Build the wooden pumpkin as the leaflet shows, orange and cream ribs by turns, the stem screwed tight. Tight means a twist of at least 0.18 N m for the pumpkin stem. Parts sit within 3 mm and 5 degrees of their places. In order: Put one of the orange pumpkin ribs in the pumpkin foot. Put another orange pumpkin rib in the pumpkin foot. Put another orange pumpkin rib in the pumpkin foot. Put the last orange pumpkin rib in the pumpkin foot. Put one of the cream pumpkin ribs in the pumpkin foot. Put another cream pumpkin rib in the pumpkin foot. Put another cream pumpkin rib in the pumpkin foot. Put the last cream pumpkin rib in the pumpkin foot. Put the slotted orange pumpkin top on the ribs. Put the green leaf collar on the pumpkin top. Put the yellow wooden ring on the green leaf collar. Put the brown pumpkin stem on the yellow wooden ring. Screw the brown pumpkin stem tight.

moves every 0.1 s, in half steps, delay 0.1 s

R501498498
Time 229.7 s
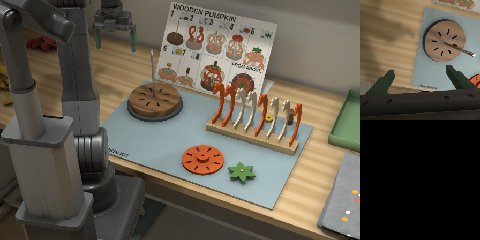C538 R443727635500600500598500481110e431634549

R512498495500502500500
R535498488500504500460
R567496478500508500460
R596494472499512502460
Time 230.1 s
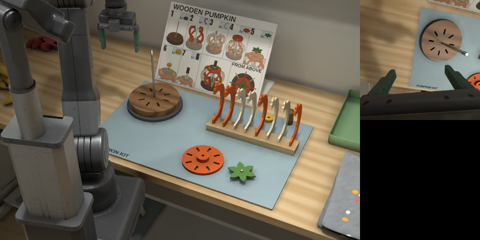C538 R448726633500600500598500479093e431634549

R615494465497512500460
R622492463497512500460
R625492463498510499500
R627494464498508499500
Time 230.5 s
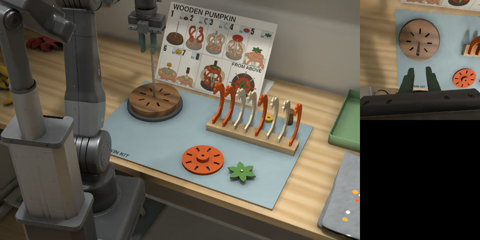C538 R473725626498600499595501470024e437634548

R625496463498508499500
R625498463498508499500
R625508463498510499500
R624516464498510499500
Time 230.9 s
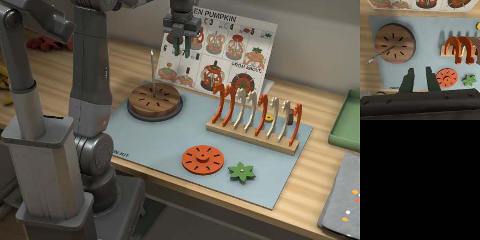C538 R501725618498600498593501464024e446636550

R614536467498510499500
R600560470498510499500
R571568479498508499500
R539560489498506499500
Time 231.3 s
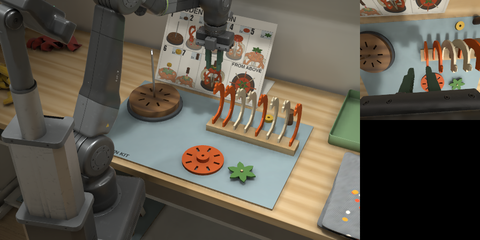C538 R525735612498600497590501457024e459640557

R512538495
R501514498
hold
hold
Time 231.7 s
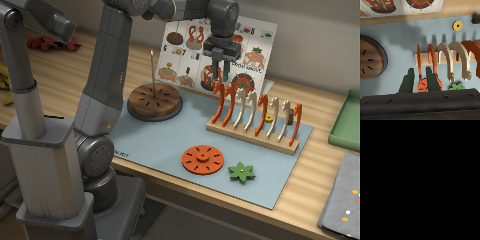C538 R528742611498600497589500455024e464643560

hold
hold
R497498497
R494496498
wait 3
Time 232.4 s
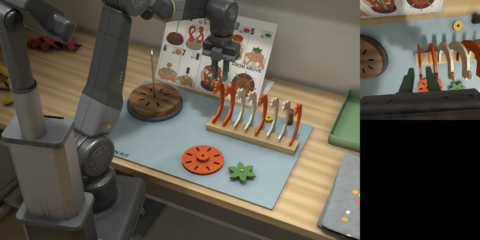C538 R528741611498600497589500455024e464643560

R498512499
R498528499
R498544496
R498552496
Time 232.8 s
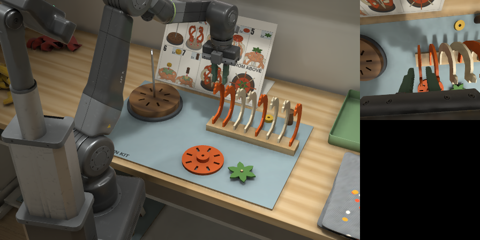C538 R528746611498600497589500455024e464643561

R497544497
R498528499500498500476
R498512499
R498504499500500500500
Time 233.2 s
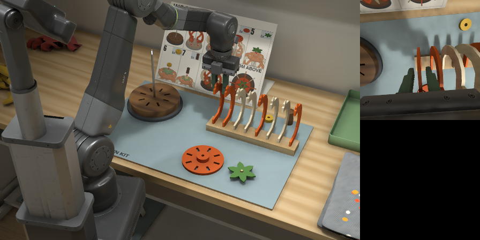C538 R528754610498600496590500456024e467646564

hold
hold
hold
R497494497
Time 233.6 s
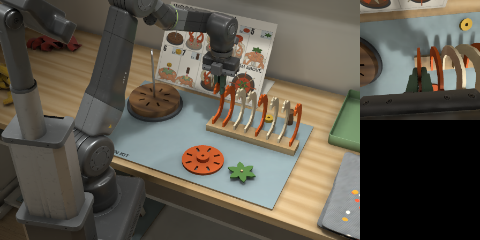C538 R528755610498600496590500456006e467646564

R498476499
R499454502500498500500
R492430509500484500500
R483412522502468501500
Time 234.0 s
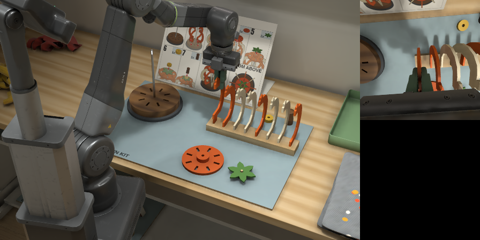C538 R528748611498600496591500457006e466645563

R463410542502456501500
R442422561503448500500
R423438571503444500500
R411454571502444501500
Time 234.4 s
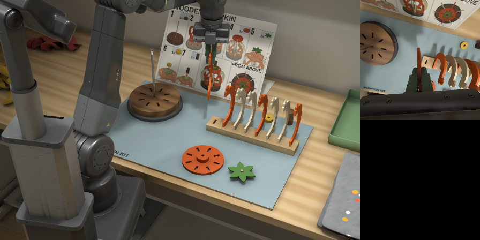C538 R518730622499600497600501492006e459642561

R403470569502444501500
R398482568503444503500
R395490563503446503500
R392498557503448500500
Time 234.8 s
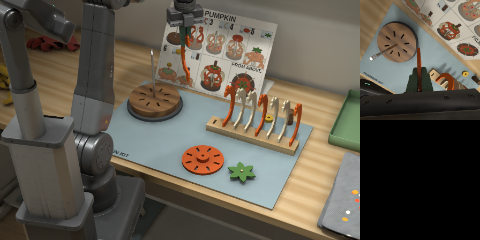C538 R497724637499600498594502534006e450641563

R389504555503448500500
R387512550502446501500
R386524536502448501500
R391536516502450501500
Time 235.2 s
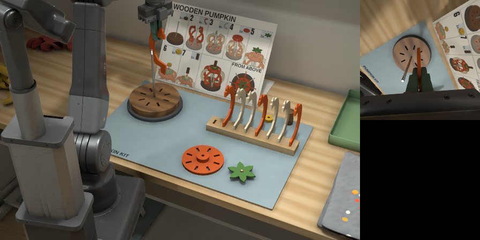C538 R473726649500600499573501569006e442641567

R412552485503458500500
R441566462502466501500
R470560461502476501500
R491544477502486501500
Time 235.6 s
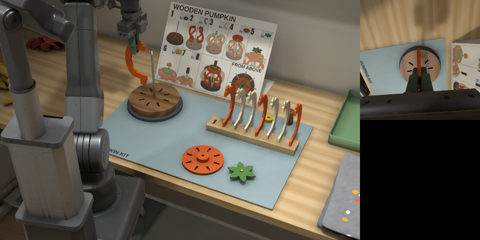C538 R456739646500600500549500587006e435640565

R499524489500494500500
R501508496500498500500
hold
hold
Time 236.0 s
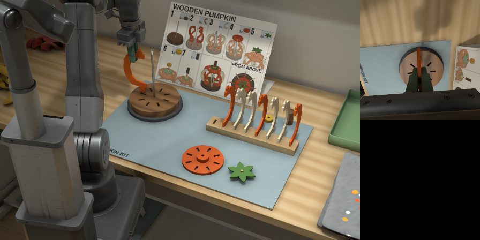C538 R455743644500600500545500589006e434640565

hold
hold
hold
R503498497
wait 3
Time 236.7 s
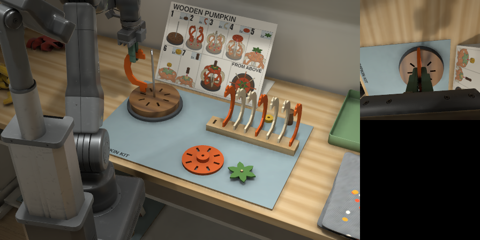C538 R456743644500600500545500589006e435640565

R498500499
R500506497
R500510497
R500510497
R498508499
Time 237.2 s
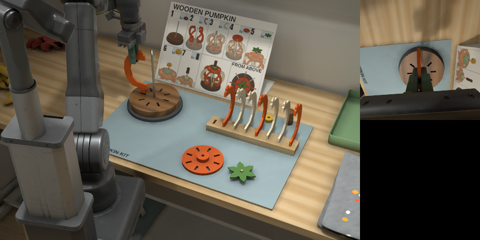C538 R456745644500600500545500589006e435640566

R498508499
R500508497
R501508498
R501508498
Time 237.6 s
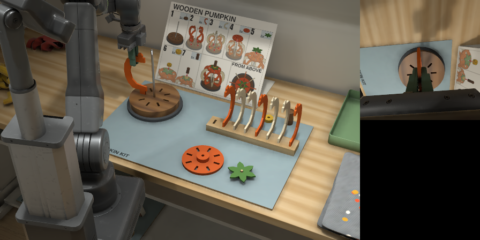C538 R455747644500600500545500589006e435641567

R500508497
R500508497
R500508497
R500508497
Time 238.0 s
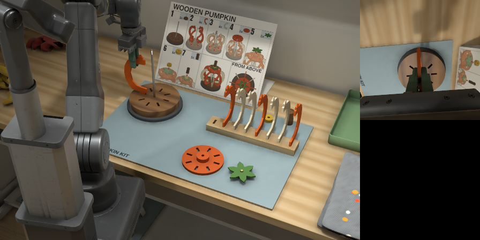C538 R456749644500600500545500589006e435641568

R500508497
R500506497
hold
R501500498
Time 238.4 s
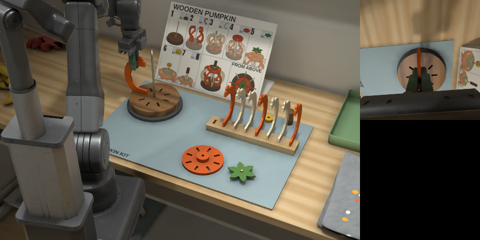C538 R455751644500600500545500589006e435641569

hold
hold
R500500497500500500519
hold
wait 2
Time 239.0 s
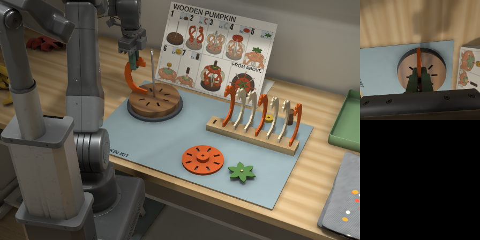C538 R455751644500600500545500589006e435642569

hold
hold
R501490498
R501470498
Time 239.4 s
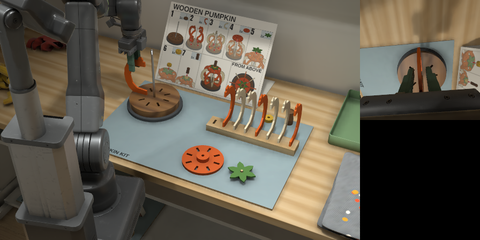C538 R456751644500600500545500589025e435642569

R500446497500504500500
R503426497500514500500
R518414494500526500500
R547406485500538500500
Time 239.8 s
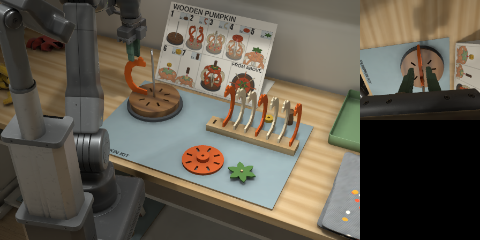C538 R456738643500600500552500586025e435639564

R575410472498548499500
R595428461497552500500
R606450454497554500500
R611472448497554500500
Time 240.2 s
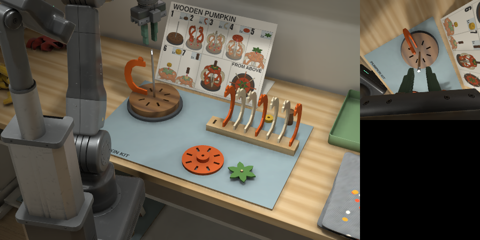C538 R474721637499600499579501562025e439637556

R614486445498552499500
R614498442498550499500
R614506442498550499500
R612514444498552499500
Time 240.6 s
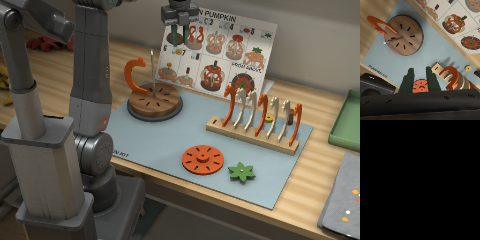C538 R499719625498600498597502526025e446637554

R610522444497552497500
R608532443497550497500
R603544446497550497500
R588566454497550497500
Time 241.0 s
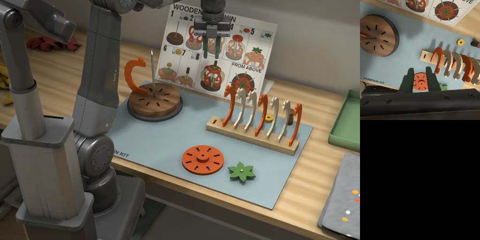C538 R523724613498600497599502487025e457639555

R566578464497546497500
R538568477498534499500
R516548490500522497500
R504522495500510497500
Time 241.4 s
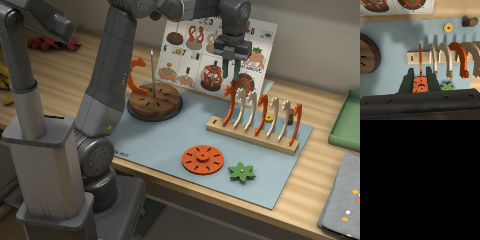C538 R536739607497600496591501457025e468644559

hold
hold
R497498500
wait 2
R496498499
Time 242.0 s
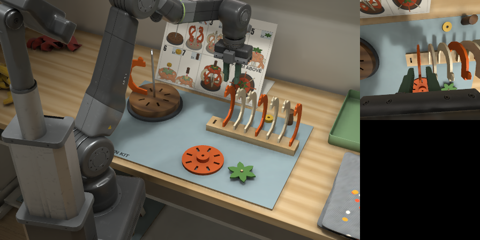C538 R537741607498600496589500455025e469645560

R494498500
hold
hold
R497512497
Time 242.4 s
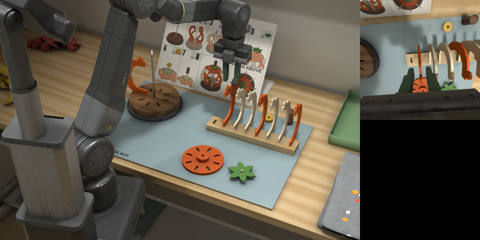C538 R536741607498600496589500455025e468645560

R497528497
R497542497
R497550497
R497544497
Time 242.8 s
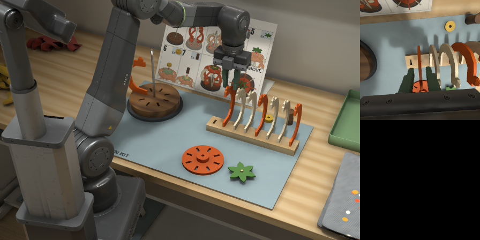C538 R536749607498600496589500455025e470646562

R497528497500500500476
R497512497
hold
hold
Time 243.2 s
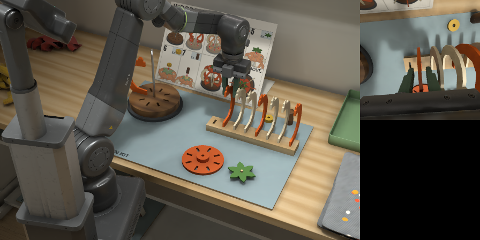C538 R536754606498600496589500455025e472648564

hold
hold
R498494499
R498478499
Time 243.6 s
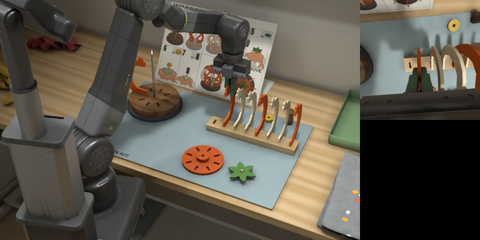C538 R536754606498600496589500455006e472648564

R496456502
R488428511
R475410523503500500500
R449412546504500498500
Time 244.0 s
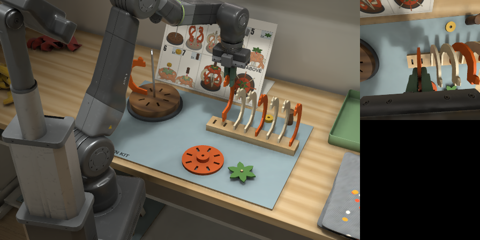C538 R535742608498600496589500455006e469645562

R428426570504500498500
R414446587
R408464590503500500500
R403486588
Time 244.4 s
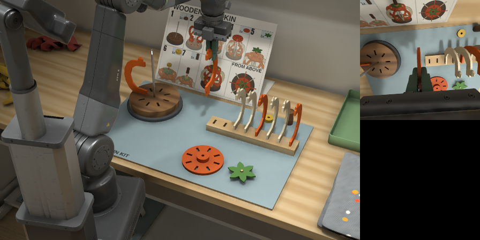C538 R519728624499600498589500455006e459642561

R397502582
R393518577
R394532570503500500500
R402548558
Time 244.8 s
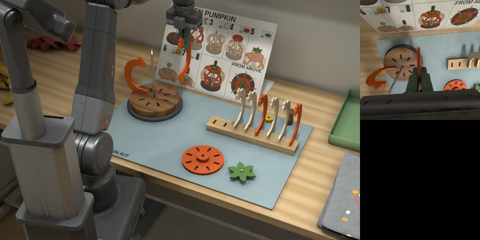C538 R496730643500600499589500455006e451643567

R414556547
R443552530
R471540515
R490522502
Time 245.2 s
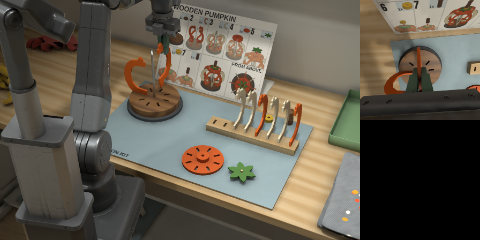C538 R481741652500600499589500455006e445645574

hold
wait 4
R501498498
hold
hold
